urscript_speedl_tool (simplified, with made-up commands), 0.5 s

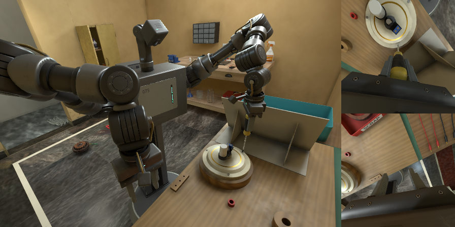R -98 387 289, 0 100 -1, -82 0 -57, 56. L 305 409 593, 0 100 1, 17 -1 98, 29. Base. Camera 634, -3 48 88, 100 7 0

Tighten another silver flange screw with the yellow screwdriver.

right: speedl(in_tool([0.000, 0.000, 0.000, 0.00, 0.00, 0.00]), a=5)
right: rq_move(126)
left: speedl(in_tool([0.001, 0.007, -0.022, 0.01, 0.00, -1.33]), a=5)
left: rq_move(255)
set_base([0.000, 0.000, 0.000])
